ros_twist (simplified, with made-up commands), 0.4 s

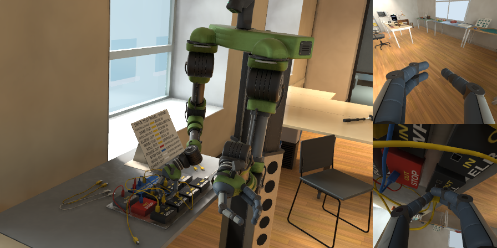R 286 -119 80, 47 32 -82, -80 56 -24, 1, tips 0 -11 144, 12 1 142, -12 14 147. L 467 636 427, 16 93 -35, 98 -20 -8, 24, tips 0 21 145, 12 -20 147, -12 -20 146. Base. Camera 1066 1283 927, -50 -81 -29, -86 51 7

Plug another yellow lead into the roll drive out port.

right_twist: {linear: {x: -0.007, y: -0.004, z: -0.008}, angular: {x: 0.05, y: -0.01, z: -0.04}}
right_gripper: {position: 0.000}
right_thumb: {thumb_x: 0.000, thumb_y: 0.000, thumb_z: 0.000}
right_index: {index_x: 0.000, index_y: 0.000, index_z: 0.000}
right_middle: {middle_x: 0.000, middle_y: 0.000, middle_z: 0.000}
left_twist: {linear: {x: 0.000, y: 0.000, z: 0.000}, angular: {x: 0.00, y: 0.00, z: 0.00}}
left_gripper: {position: 0.024}
left_thumb: {thumb_x: 0.000, thumb_y: 0.000, thumb_z: 0.000}
left_index: {index_x: 0.000, index_y: 0.000, index_z: 0.000}
left_middle: {middle_x: 0.000, middle_y: 0.000, middle_z: 0.000}
cmd_vel: {linear: {x: 0.000, y: 0.000}, angular: {z: 0.000}}
